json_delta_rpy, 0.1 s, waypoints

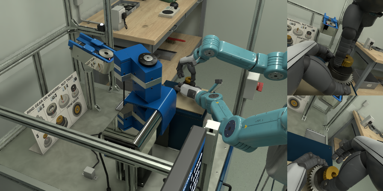R 586 -171 296, -1 0 -100, 95 -31 -1, 55, tips 14 9 124, 21 79 125, 4 79 125. L 566 -173 256, 41 -81 -42, -91 -40 -11, 65, tips 16 -7 125, 22 -83 126, 4 -90 125. Base. Camera 46 883 1030, 48 -66 -58, -81 -59 0

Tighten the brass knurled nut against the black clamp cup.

{"right": {"position": {"x": 20.2, "y": 1.2, "z": 0.0}, "rotation": {"roll": -0.5, "pitch": -1.0, "yaw": 0.7}, "grip": 0.53, "thumb": {"thumb_x": 1.0, "thumb_y": 6.0, "thumb_z": 0.0}, "index": {"index_x": -0.1, "index_y": 0.5, "index_z": 0.0}, "middle": {"middle_x": 0.0, "middle_y": 0.1, "middle_z": 0.0}}, "left": {"position": {"x": 0.2, "y": 0.2, "z": -0.2}, "rotation": {"roll": 0.0, "pitch": 0.2, "yaw": 0.3}, "grip": 0.52, "thumb": {"thumb_x": 1.5, "thumb_y": -30.4, "thumb_z": -4.0}, "index": {"index_x": -1.1, "index_y": 17.9, "index_z": -2.3}, "middle": {"middle_x": 0.2, "middle_y": 14.7, "middle_z": -1.6}}, "base": {"forward": -0.2, "left": 0.0, "turn_left": 0.0}}
